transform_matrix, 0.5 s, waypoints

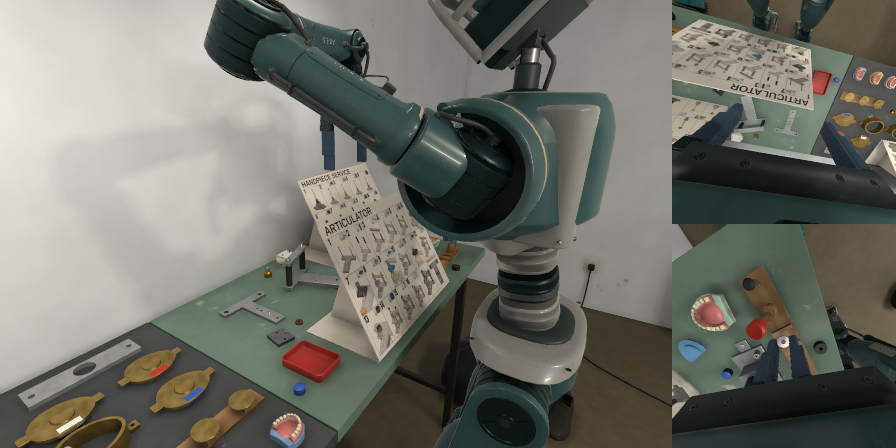R 264 -447 74, 0 -1 -100, -98 20 0, 16. L 335 61 392, -1 0 -100, 0 100 0, 110. Base. Camera -85 700 510, 54 -78 -32, -82 -57 -1
right matrix: -0.203 -0.979 -0.003 0.264 -0.979 0.203 -0.007 -0.447 0.008 0.002 -1.000 0.074; gripper: 0.016
left matrix: -1.000 -0.001 -0.008 0.335 -0.001 1.000 0.001 0.061 0.008 0.001 -1.000 0.392; gripper: 0.110
base: 0.000 0.000 0.000

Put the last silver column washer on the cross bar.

right matrix: -0.212 -0.977 -0.010 0.283 -0.977 0.212 -0.006 -0.426 0.008 0.008 -1.000 0.198; gripper: 0.000
